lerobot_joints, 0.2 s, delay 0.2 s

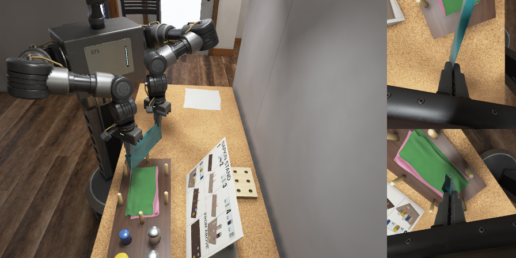R joints 110 18 -112 109 -69 13 68, 486 -134 234, 0 0 -100, -93 -37 0, 2. L joints 109 7 -106 118 -69 11 132, 411 54 234, 0 0 -100, -93 -37 0, 2. Torso joints 793. Base. Camera 1128 -414 934, -55 53 -65, 65 75 6
{"right_j1.pos": 109.9, "right_j2.pos": 18.1, "right_j3.pos": -112.1, "right_j4.pos": 109.5, "right_j5.pos": -69.0, "right_j6.pos": 12.7, "right_j7.pos": 68.2, "right_grip.pos": 2, "left_j1.pos": 109.4, "left_j2.pos": 7.3, "left_j3.pos": -106.4, "left_j4.pos": 118.4, "left_j5.pos": -68.5, "left_j6.pos": 10.6, "left_j7.pos": 131.9, "left_grip.pos": 2, "t1.pos": 792.9, "forward.pos": 0.0, "left.pos": 0.0, "turn_left.pos": 0.0}

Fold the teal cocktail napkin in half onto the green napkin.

{"right_j1.pos": 109.8, "right_j2.pos": 17.9, "right_j3.pos": -112.4, "right_j4.pos": 108.4, "right_j5.pos": -69.0, "right_j6.pos": 13.0, "right_j7.pos": 66.4, "right_grip.pos": 5, "left_j1.pos": 109.3, "left_j2.pos": 7.2, "left_j3.pos": -106.4, "left_j4.pos": 118.0, "left_j5.pos": -68.6, "left_j6.pos": 10.7, "left_j7.pos": 132.6, "left_grip.pos": 0, "t1.pos": 792.9, "forward.pos": 0.0, "left.pos": 0.0, "turn_left.pos": 0.0}
